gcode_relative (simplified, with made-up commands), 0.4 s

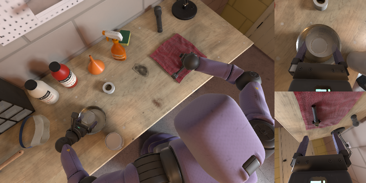R 460 -179 139, 49 -31 -81, 75 63 21, 68. L 311 394 75, 57 -48 -67, -65 -76 0, 68. Camera 94 168 895, 34 -6 -94, -28 -96 -4

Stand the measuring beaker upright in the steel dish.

T2 G91 G1 X-22.1 Y19.9 Z32.2
